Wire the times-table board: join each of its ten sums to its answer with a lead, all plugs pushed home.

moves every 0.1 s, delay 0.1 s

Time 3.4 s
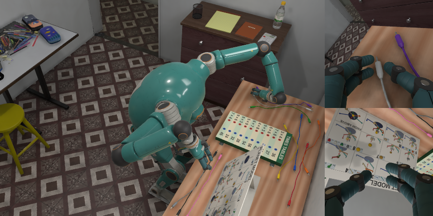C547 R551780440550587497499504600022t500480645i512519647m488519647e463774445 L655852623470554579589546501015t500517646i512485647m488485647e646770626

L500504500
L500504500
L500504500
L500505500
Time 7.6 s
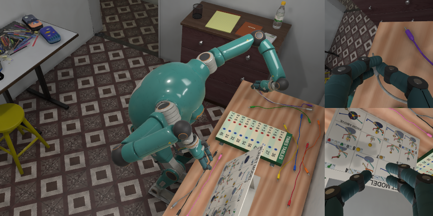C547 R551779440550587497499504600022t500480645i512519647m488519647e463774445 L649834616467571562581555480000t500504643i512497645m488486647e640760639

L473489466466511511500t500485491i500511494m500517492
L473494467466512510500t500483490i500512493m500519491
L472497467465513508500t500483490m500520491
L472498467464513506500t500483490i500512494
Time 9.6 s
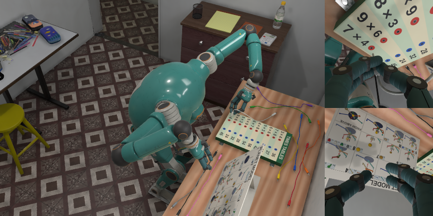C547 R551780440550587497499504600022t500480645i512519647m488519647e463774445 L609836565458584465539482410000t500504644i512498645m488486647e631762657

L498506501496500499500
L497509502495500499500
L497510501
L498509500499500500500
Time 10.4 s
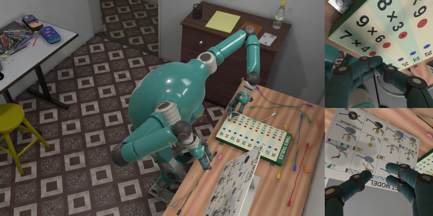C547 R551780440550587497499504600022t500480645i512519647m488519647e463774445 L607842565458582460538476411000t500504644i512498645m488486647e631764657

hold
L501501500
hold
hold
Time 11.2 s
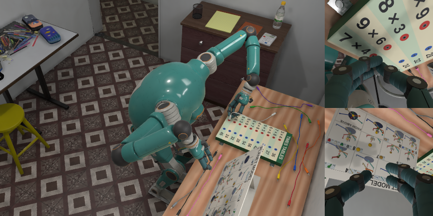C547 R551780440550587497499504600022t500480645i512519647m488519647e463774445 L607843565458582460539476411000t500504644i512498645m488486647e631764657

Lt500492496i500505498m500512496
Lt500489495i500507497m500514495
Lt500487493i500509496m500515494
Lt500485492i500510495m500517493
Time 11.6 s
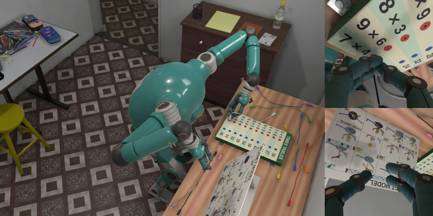C547 R551780440550587497499504600022t500480645i512519647m488519647e463774445 L607844565458582460539476411000t500504644i512498645m488486647e632764657

Lt500482489i500513493m500520491
L501503500t500481489i500513493m500521491
L501505501
L501508501
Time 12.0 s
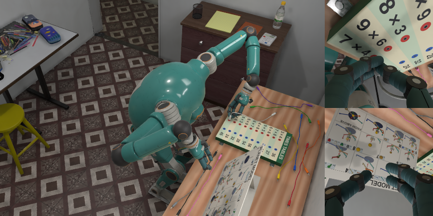C547 R551779440550587497499504600022t500480645i512519647m488519647e463774445 L607844565458582460538476411000t500503643i512499644m488486647e632765657

L501512500t500482489
L501513500
L502510500
L503507500
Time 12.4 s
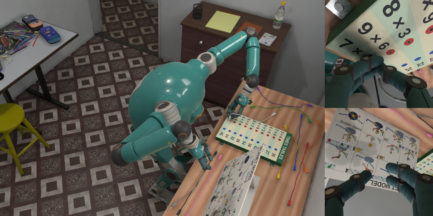C547 R551780440550587497499504600022t500480645i512519647m488519647e463774445 L607847565458582460538477411000t500502643i512499644m488488646e632765656

hold
hold
L502503500t500485491i500510494m500517493
L501499500500500500500t500498497i500499498m500508496
Lt500512502i500486502m500497500
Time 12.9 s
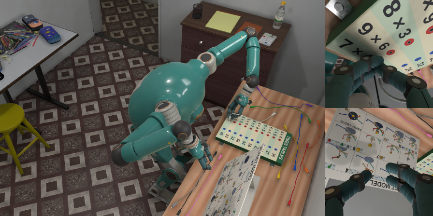C547 R551780440550587497499504600022t500480645i512519647m488519647e463774445 L607846565458582460538477411000t500502643i512499644m488488646e632766656

L501500500t500517502i500485502m500493500
L501499500t500518503i500485503m500493501
L502498501t500510501
L504495504t500503500m500498500
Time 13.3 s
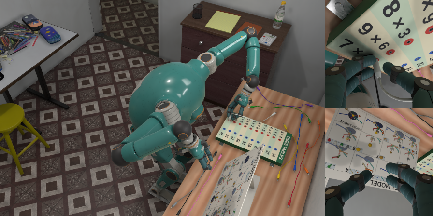C547 R551779440550587497499504600022t500480645i512519647m488519647e463774445 L607846565458581460538477411016t500517645i512486646m488483646e632766656

L508491507501500499500
L521484511504500494500t500499500
L536478514509502489500
L543484511516503481500e503485489
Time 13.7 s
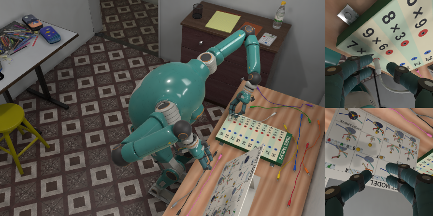C547 R551779440550587497499504600022t500480645i512519647m488519647e463774445 L610843568459583462538477410023t500521645i512482647m488481646e629764660

L544494504523504474500e517480467
L543498500526504471500e523479452
L541500499527505471500e523480443
L540501499528505470500e520480435
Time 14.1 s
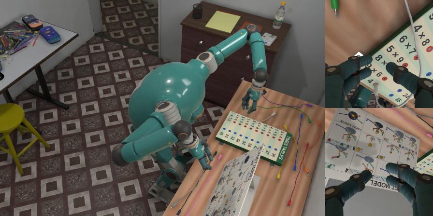C547 R551779440550587496499504600022t500480645i512519647m488519647e463774445 L631838572492599492527494404022t500520645i512482647m488481646e634757649

L540502499528505470500
L540502499529505471500
L541505500529504472500
L544512501528504473500e505512428
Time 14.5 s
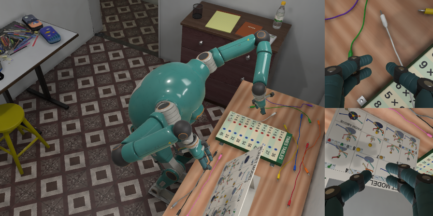C547 R551780440550587496499504600022t500480645i512519647m488519647e463774445 L650838573535588531524524406022t500520645i512482647m488481646e641751620

L542519502526503476500
L529521503517502484500
L514520504508502493500
L505512503
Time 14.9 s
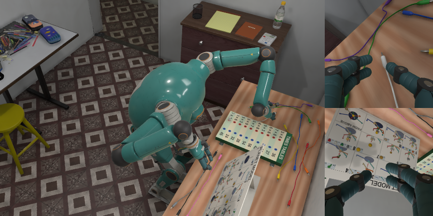C547 R551780439550587497499504600022t500480645i512519647m488519647e463774445 L667843574561556555533546417022t500520645i512482647m488481646e643759595

hold
hold
hold
L500501500
hold
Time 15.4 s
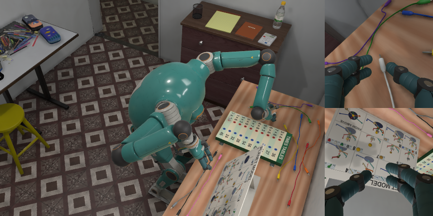C547 R551779440550587497499504600022t500480645i512519647m488519647e463774445 L669846575563554556532547418022t500520645i512482647m488481646e643761594

L500501500
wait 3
L504506503i500501499
L507511506t500496499i500505499m500504499
L508512507500501500500t500498500i500503500m500503500
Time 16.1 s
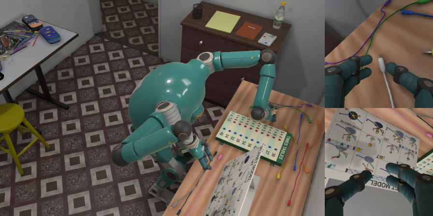C547 R551779440550587497499504600022t500480645i512519647m488519647e463774445 L670847575563554556532547418022t500520645i512482647m488481646e644762594

L507511506t500497499i500503499m500503499
L504512505t500491497i500507498m500507498
L502512503t500497501i500504501m500504501
L502510501i500503501m500502501
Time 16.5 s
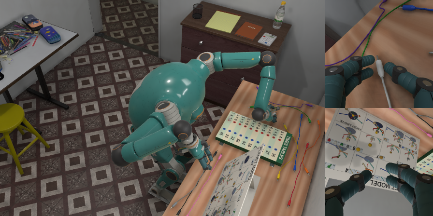C547 R551779440550587497499504600022t500480645i512519647m488519647e463774445 L672853578564554555532547418013t500516644i512486646m488485645e645765595

L501508500t500500502i500502501m500502501
L500508501500500500500t500499502i500505500m500504500
L499509502t500499502m500500501
L499509503t500505502i500505500m500501500
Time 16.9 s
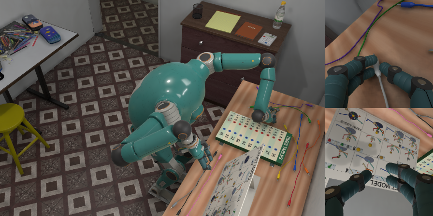C547 R551779439550587497499504600022t500480645i512519647m488519647e463774445 L673855577564553555532546417003t500509643i512490647m488486647e645768594

L499509503t500502501i500502499m500506498
Lt500496498i500506497m500511496
Lt500491496i500509495m500516494
Lt500490495i500509495m500517493
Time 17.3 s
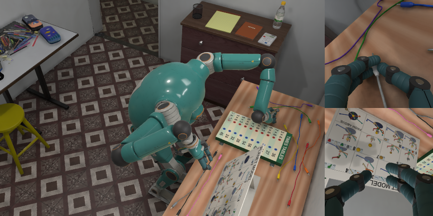C547 R551780440550587497499504600022t500480645i512519647m488519647e463774445 L673856577565553555532546417000t500505643i512495646m488485647e645768594

Li500508496
hold
hold
L499491501500500502500t500487493i500511494m500521492
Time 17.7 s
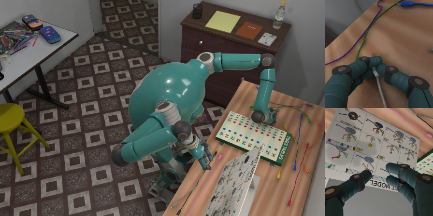C547 R551780440550587497499504600022t500480645i512519647m488519647e463774445 L673856577565553555532547418000t500504642i512497644m488485647e645768594

L498474498501501505500t500486492i500512494m500522491e496475509
L494455492503504515500t500487493i500510495m500518492
L486450486506507526500t500490495i500508497m500516494
L478460479506510533500t500487493i500509495m500517492
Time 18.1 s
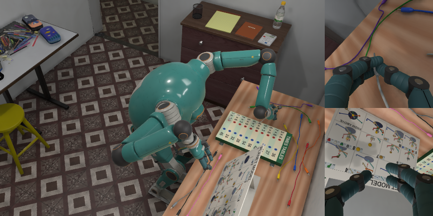C547 R551779440550587497499504600022t500480645i512519647m488519647e463774445 L672845576560558555524553418000t500504642i512499644m488487647e643759598

L472473473505513537500t500485492i500511494m500519491
L469484471504515538500t500484491i500512494m500520491
L469491471503516538500i500512494m500521491
L469495470500516537500
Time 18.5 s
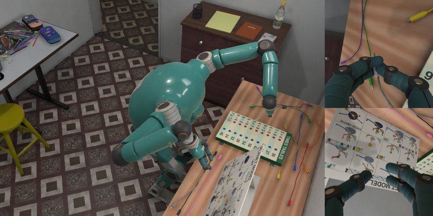C547 R551779440550587497499504600022t500480645i512519647m488519647e463774445 L659832565533579553478560423000t500503642i512499644m488487647e641751601

L468497470498517537500t500487493i500510495m500519492
L468498470496518537500t500490495i500508496m500517493e503514486
L467500469494518536500t500487493i500509495m500519491e503517485
L465501468491517534500t500492496i500505497m500514494e503520483
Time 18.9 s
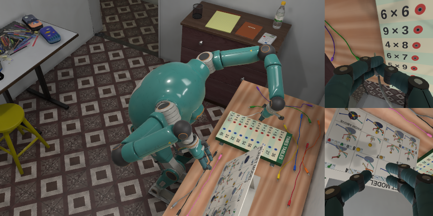C547 R551779440550587496499504600022t500480645i512519647m488519647e463774445 L644831552497588547432533435000t500503642i512499644m488487648e642756596

L463502466490516532500t500496499i500502499m500511496
L459504463492512524500
L458507464494508516500t500495498
L471513478497503508500t500494497i500504498
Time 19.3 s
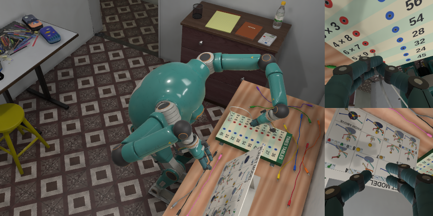C547 R551779440550587496499504600022t500480645i512519647m488519647e463774445 L626832537467585541413489452000t500505643i512498645m488487648e642765586

L486517494t500493497
L496513501499500500500
Lm500512495
hold
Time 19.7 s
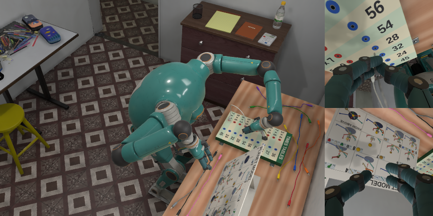C547 R551779440550587497499504600022t500480645i512519647m488519647e463774445 L618838531462584540412481456000t500504643i512498645m488487648e642770581

hold
hold
hold
hold
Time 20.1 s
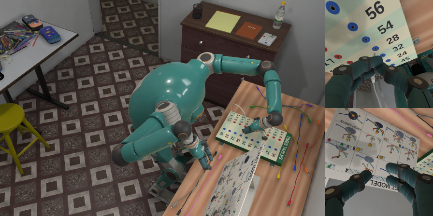C547 R551779440550587497499504600022t500480645i512519647m488519647e463774445 L618838531462584539412481456000t500504643i512498645m488487648e642770581

hold
hold
L499503499502500500500
L497507499503500500500
L496508499
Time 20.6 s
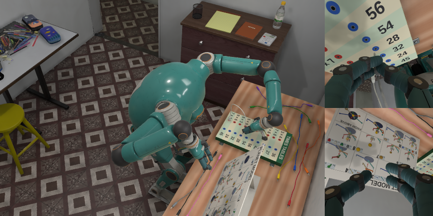C547 R551779440550587497499504600022t500480645i512519647m488519647e463774445 L618838531462583540412482455000t500504643i512498645m488487648e642771581

L498507500501500500500e499502497
L499506502e499499498
L498505502
L499505502
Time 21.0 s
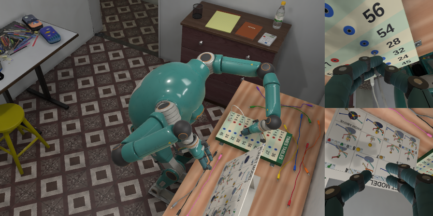C547 R551779440550587497499504600022t500480645i512519647m488519647e463773445 L617841531462583542412483455000t500504643i512498645m488487648e641772579

L500505500
L501503499
hold
hold
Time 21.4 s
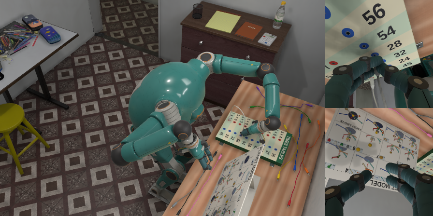C547 R551780440550587497499504600022t500480645i512519647m488519647e462773445 L616843532462583542412483455000t500504643i512498645m488487648e641772579

hold
L499501500
L499502501
L500503501
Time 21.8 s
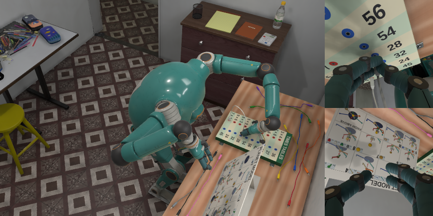C547 R551780440550587497499504600022t500480645i512519647m488519647e462773445 L616843532462583542412483455000t500504643i512498645m488487648e641773579

L500503500
hold
hold
hold
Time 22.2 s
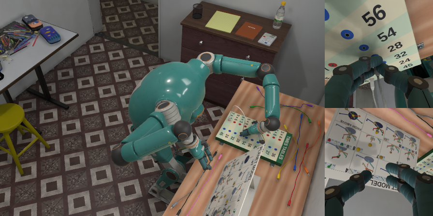C547 R551780440550587497499504600022t500480645i512519647m488519647e462773445 L616844532462583542412483455000t500504643i512498645m488487648e641773579

L501502500
L501505499500499501500
L500508499t500492496i500505498
L500511500t500490495i500507497m500514495
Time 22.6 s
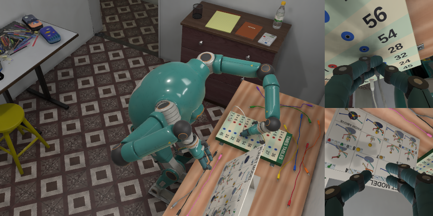C547 R551779440550587497499504600022t500480645i512519647m488519647e462773445 L616845531461582542413482454000t500504643i512498645m488487647e641774579

L500512500t500488494i500509496m500516494
L500512500t500487493i500511494m500518492
Lt500485492i500512494m500520492
L500511500t500483491i500513493m500521491
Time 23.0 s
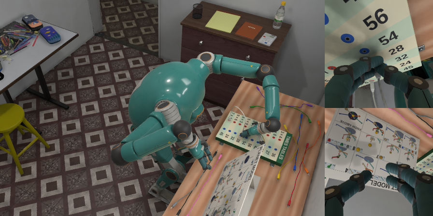C547 R551779440550587496499504600022t500480645i512519647m488519647e462773445 L616846532461582542413482454000t500503642i512499644m488488646e641775578

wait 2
L500503502494500500500
L501496504491500501500
L501496504493500502500
L500498502
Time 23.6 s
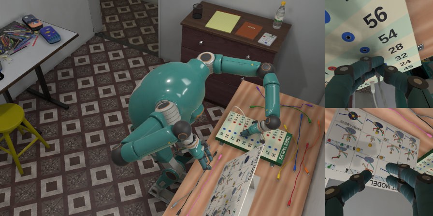C547 R551780440550587497499504600022t500480645i512519647m488519647e462773445 L617845532461584537413479456000t500503642i512500644m488488647e643774583

L500504500t500485492i500511495m500520491
L500510500t500484491i500512494m500521490
L500514500t500486492i500510494m500519491
L500516501t500484490i500512493m500521490
